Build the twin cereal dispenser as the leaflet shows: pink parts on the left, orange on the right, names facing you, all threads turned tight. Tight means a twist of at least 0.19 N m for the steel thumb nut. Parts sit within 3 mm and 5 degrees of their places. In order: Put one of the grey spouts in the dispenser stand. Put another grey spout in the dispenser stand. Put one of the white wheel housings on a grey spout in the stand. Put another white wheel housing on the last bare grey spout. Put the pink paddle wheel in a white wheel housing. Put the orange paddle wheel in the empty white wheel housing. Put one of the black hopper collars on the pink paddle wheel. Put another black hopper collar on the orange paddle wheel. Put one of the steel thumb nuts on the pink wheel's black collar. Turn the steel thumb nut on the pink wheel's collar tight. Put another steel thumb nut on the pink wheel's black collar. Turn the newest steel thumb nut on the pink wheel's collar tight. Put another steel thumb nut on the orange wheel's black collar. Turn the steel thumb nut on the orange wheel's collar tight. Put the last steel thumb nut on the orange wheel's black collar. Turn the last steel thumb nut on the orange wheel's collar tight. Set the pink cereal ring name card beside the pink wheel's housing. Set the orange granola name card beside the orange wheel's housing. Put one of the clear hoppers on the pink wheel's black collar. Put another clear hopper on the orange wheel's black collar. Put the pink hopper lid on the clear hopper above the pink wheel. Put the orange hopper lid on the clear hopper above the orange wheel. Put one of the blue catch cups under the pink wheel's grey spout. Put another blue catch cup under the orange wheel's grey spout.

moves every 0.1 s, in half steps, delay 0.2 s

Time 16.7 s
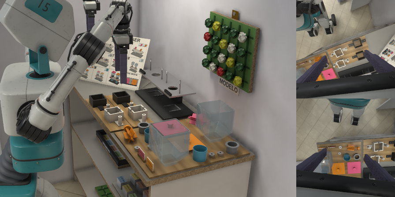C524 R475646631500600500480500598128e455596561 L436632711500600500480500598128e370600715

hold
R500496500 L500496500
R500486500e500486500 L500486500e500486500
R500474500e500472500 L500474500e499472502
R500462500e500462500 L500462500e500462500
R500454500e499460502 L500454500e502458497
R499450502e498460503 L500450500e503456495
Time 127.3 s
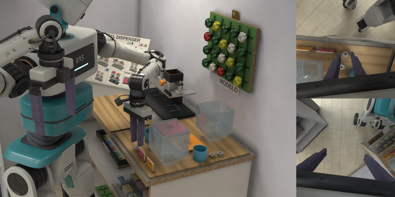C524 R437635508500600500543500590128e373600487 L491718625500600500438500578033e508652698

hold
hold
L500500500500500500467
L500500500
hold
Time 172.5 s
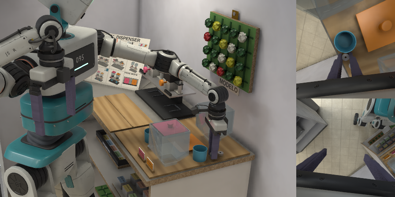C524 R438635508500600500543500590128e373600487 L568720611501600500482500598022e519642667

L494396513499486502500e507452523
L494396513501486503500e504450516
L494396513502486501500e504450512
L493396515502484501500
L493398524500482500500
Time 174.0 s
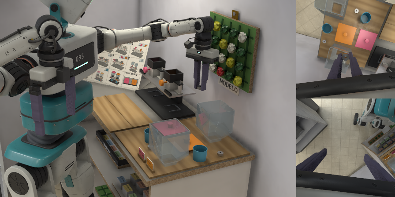C524 R437635508500600500543500590128e373599487 L554665651501600500423500564022e511620706

L466500594500462500500
L468502595502464501500
L468500595501464503500
L466498594500464500500
L466500594500464500500
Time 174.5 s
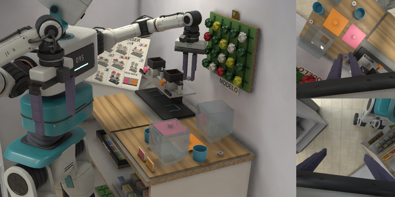C524 R437635508500600500543500590128e373600487 L545665678500600500405500532022e495621726

L465500596502464501500
L466500594502464501500
L468502595502464501500
L468504595502462501500
L468504595500464500500
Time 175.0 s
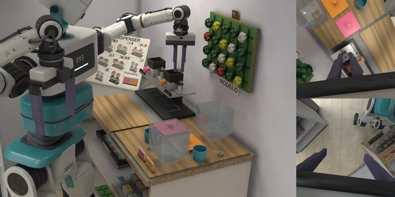C524 R437635508500600500543500590128e373600487 L536665705500600500400500497022e475621739

L466504594500464500500
L465506596502464501500e439488512
L465506596502464501500e444474508
L468506595500462500500e450476505
L469508591500464500500
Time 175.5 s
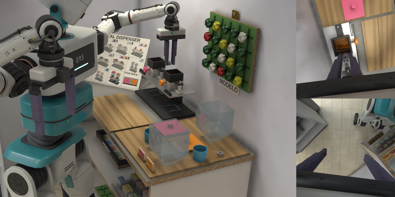C524 R437635508500600500543500590128e373600487 L527666732499600500407499462022e457620744

L473514575503472499500
L480522556503480499500
L489530530502488501500
L498534508
L500524500
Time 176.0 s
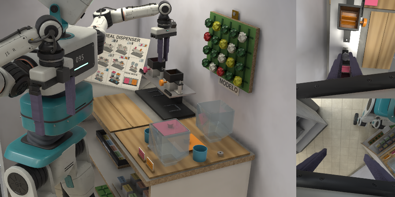C524 R437635508500600500543500590128e373600487 L520671752500600500421499439022e447616745

hold
hold
hold
L503506499498500499500
L503514499499500497500
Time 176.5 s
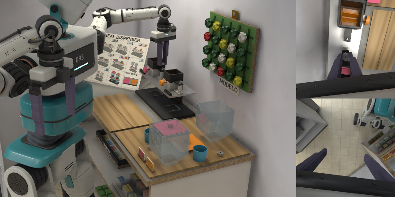C524 R437635508500600500543500590128e373600487 L519675753499600500422500438022e446616745

L501518498
L500516500
L500518500
L500518500
L500512500
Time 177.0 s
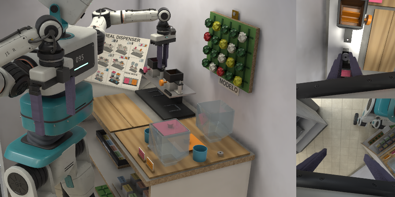C524 R437635508500600500543500590128e373600487 L520679753500600500422500438022e445616745

hold
L501500498
hold
L501500498500508500500
L501500498500544500500
L501500498500582500500e502510501
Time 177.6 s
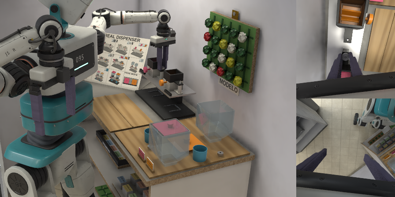C524 R437635508500600500543500590128e373600487 L520681753500600500422500438022e445617745

L501500498500598500500
L501500498500600500500
L501500498500602500500
L501500498500602500500
L503500499500602500500e500508500
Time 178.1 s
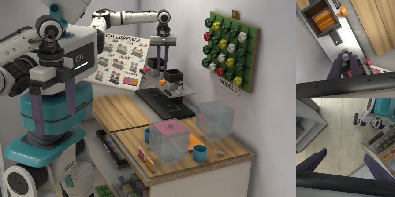C524 R437635508500600500543500590128e373599487 L520681753500600500400500505022e445618745

L503500499500602500500
L501500498500600500500
L501500498501600498500
L501500498501602498500e502506501
L503500499500602500500
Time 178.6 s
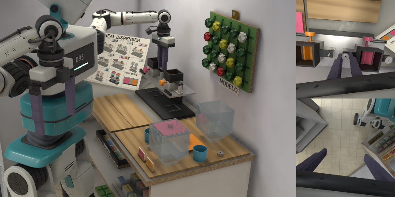C524 R437635508500600500543500590128e373600487 L520681753500600500448500586022e445618745

L503500499500600500500
L501500498501600498500
L501500498500602500500e500504500
L501500498500602500500
L503500499499602497500
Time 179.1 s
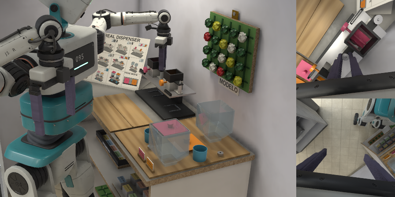C524 R437635508500600500543500590128e373599487 L520681753500600500542500591022e445618745

L503500499498602499500
L503500499500600500500e500506500
L503500499501600498500
L503500499501602498500
L503500499501602498500
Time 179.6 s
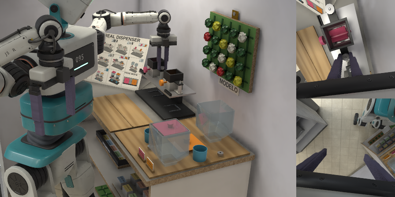C524 R437635508500600500543500590128e373600487 L520681753500600500599500516022e445619745

L503500499499600497500e502506501
L503500499498600499500
L503500499499602497500
L501500498499594497510
L501500498500558500500
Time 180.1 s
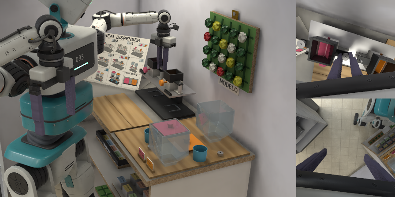C524 R437635508500600500543500590128e373599487 L519681753500600500569500427022e445619745

L501500498500520500500
hold
L500500500500492500500
L500500500500456500500e500504500
L502500501500416500500
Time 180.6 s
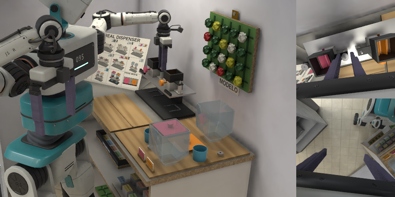C524 R437635508500600500543500590128e373600487 L520681752500600500529500404032e445619745

L502498501500400500500
L500498500500398500500e500500500
L499498502500398500500
L499498502500400500500
L500498500500400500500e502504501
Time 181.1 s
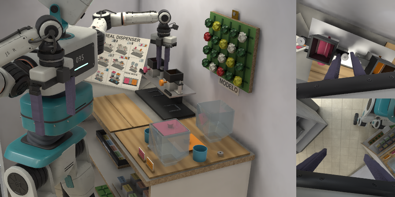C524 R437635508500600500543500590128e373600487 L520681752500600500585500448032e445619745

L500500500500398500500
L500502500500398500500
L500500500499398502500
L501498498500398500500
L500500500500400500500e500502500
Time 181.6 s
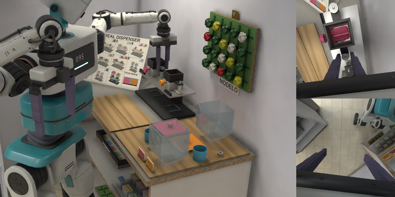C524 R437635508500600500543500590128e373599487 L520681753500600500591500542032e445619745

L499500502500400500500
L500500500500398500500
L500500500498398499500
L500500500498398499500e500500500
L499500502499398502500
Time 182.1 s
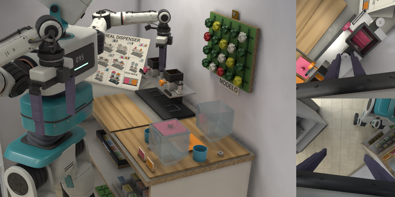C524 R437635508500600500543500590128e373600487 L520680753500600500516500599032e445618745

L500500500499400502500
L500500500500400500500e502504501
L500500500500398500500
L500500500500398500500
L498502499500398500500
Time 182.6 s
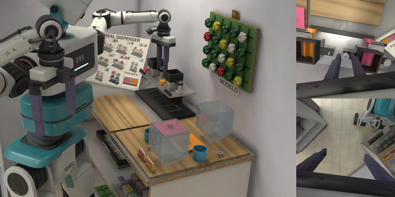C524 R437635508500600500543500590128e373600487 L520680753500600500427500568032e445618745

L500500500498398499500
L500500500498400499500e500502500
L500500500500400500500
L500500500500398500500
L498498499500398500500e500498500
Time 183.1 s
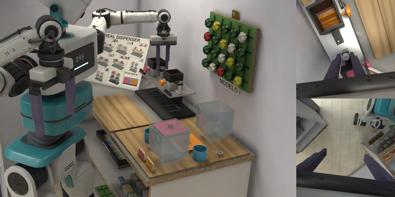C524 R437635508500600500543500590128e373600487 L520681753500600500403500477032e445617745

L498500499500406500500
L501500498500442500500
hold
hold
L500500500500500500468
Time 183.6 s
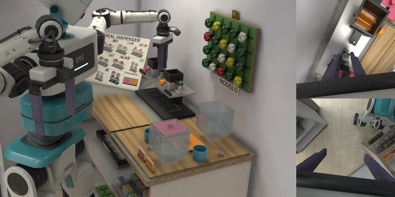C524 R437635508500600500543500590128e373600487 L520680753500600500452500412032e445617745

hold
hold
hold
hold
hold
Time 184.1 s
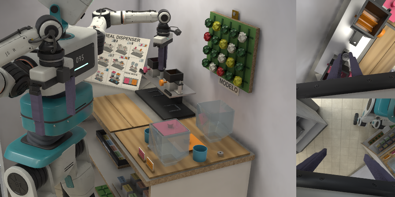C524 R437635508500600500543500590128e373600487 L520680753500600500454500411022e445617745

L500500500498544499500
L500500500500588500500e502508501
L500500500500600500500
L500500500500600500500
L500500500500602500500
L502500501500602500500
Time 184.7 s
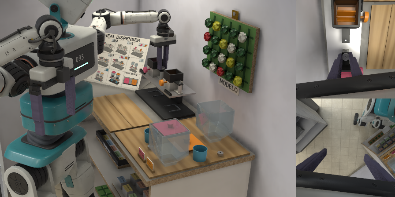C524 R437635508500600500543500590128e373600487 L520680753500600500411500455022e445617745

L502500501500602500500e500506500
L502500501500602500500
L502500501500602500500
L503500502501600498500
L503500502501600498500e502508501
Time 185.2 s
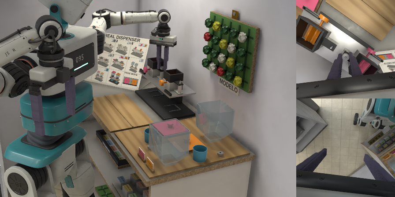C524 R437635508500600500543500590128e373600487 L519680753500600499413500550022e445618745

L504500500501602498500
L504500500501602498500
L504500500501602498500
L504500500501602498500e500506500
L505500499499602497500
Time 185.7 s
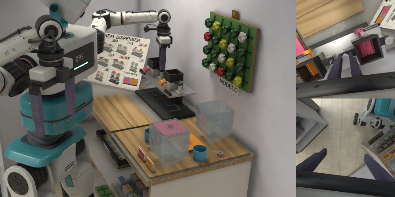C524 R437635508500600500543500590128e373599487 L519680753500600500493500600022e445618745

L505500499499602497500
L504500498499602497500
L504500498499602497500
L504500498499602497500e502510501
L504500498501602498500
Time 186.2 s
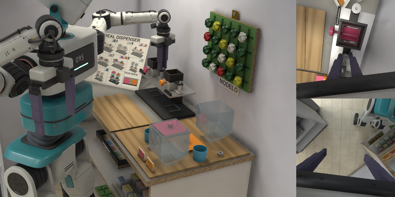C524 R437635508500600500543500590128e373600487 L519680753500600500579500561022e445618745

L502500497501602498500
L502500497498602499500
L502500497498602499500
L502500497498602499500e500504500
L500500496498602499500
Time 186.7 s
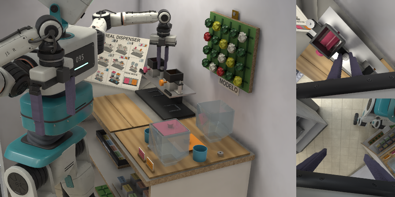C524 R437635508500600500543500590128e373600487 L520681753500600500595500468022e445619745

L500500496498602499500
L499500497498594499510
L499500497498558499500e502508501
hold
hold
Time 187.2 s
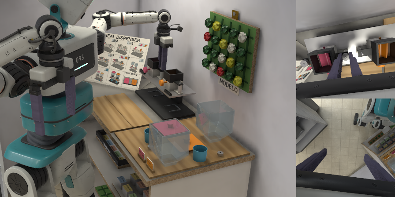C524 R437635508500600500543500590128e373600487 L520681753500600500533500406022e445619745

L500500500500492500500
L500500500500456500500
L500500500500418500500
L500500500500402500500
L500500500500398500500
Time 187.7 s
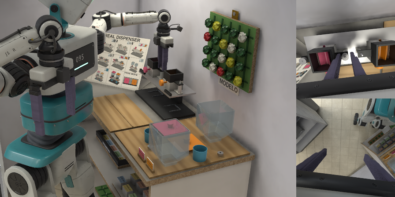C524 R437635508500600500543500590128e373600487 L520681752500600500551500414032e445620745

L500500500500398500500e500502500
L502500501500400500500
L502500501500400500500
L500500500499398502500e500500500
L500500500500398500500
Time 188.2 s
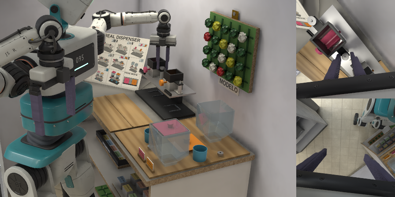C524 R437635508500600500543500590128e373600487 L520681753500600500600499494032e445619745

L500500500500398500500
L500500500500398500500e500500500
L500500500500398500500
L500500500499400502500
L500500500497400501500e500500500
